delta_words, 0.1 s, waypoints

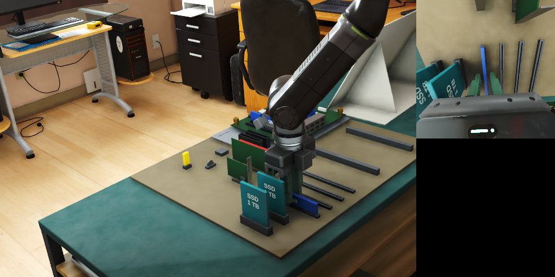R 119 631 1010, 0 100 0, 74 0 68, 20. Base. Camera 670, -4 43 90, 100 10 0

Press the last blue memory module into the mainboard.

R right 0 tipaway 0 B500500501
